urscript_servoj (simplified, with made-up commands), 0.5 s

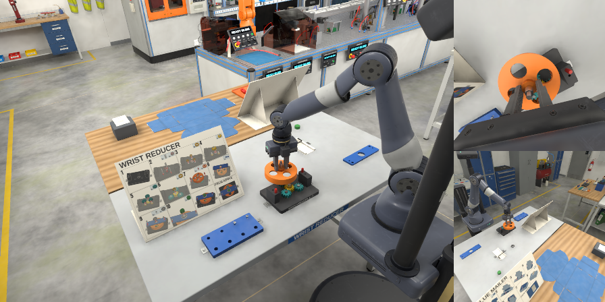R joints -28 31 93 0 56 43, 436 200 113, 0 -1 -100, -26 -97 1, 29. Torso joints 526. Base. Camera -298 797 834, 74 -37 -56, -49 -87 -8
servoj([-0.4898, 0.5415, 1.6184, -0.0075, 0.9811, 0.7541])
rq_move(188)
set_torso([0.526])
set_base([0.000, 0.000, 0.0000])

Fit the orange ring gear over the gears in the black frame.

servoj([-0.5269, 0.4437, 1.7585, -0.0054, 0.9437, 0.7905])
rq_move(255)
